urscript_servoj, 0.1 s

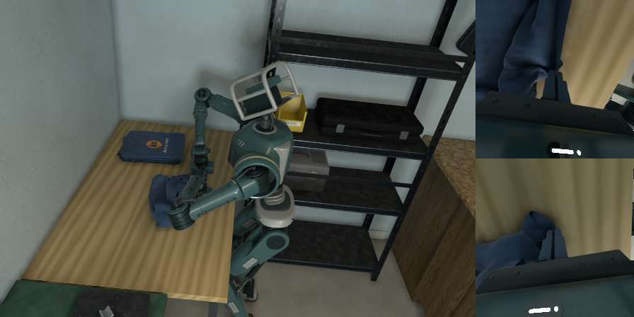R joints 97 32 -127 128 82 -74 5, 279 -173 828, -12 -25 -96, -99 2 11, 3. L joints 71 31 -100 126 68 -74 8, 270 40 825, -7 -17 -98, -100 0 8, 2. Torso joints 386. Base. Camera 151 1404 2025, -2 -83 -55, -99 -4 9
servoj([1.6928, 0.5560, -2.2187, 2.2263, 1.4328, -1.2865, 0.0866]) # right
rq_move(249) # right
servoj([1.2412, 0.5395, -1.7493, 2.2037, 1.1876, -1.2923, 0.1365]) # left
rq_move(250) # left
set_torso([0.386])
set_base([0.000, 0.000, 0.0000])

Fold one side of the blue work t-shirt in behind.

servoj([1.6899, 0.5559, -2.2204, 2.2426, 1.4247, -1.2877, 0.1047]) # right
rq_move(209) # right
servoj([1.2329, 0.5418, -1.7523, 2.2155, 1.1798, -1.2891, 0.1467]) # left
rq_move(203) # left
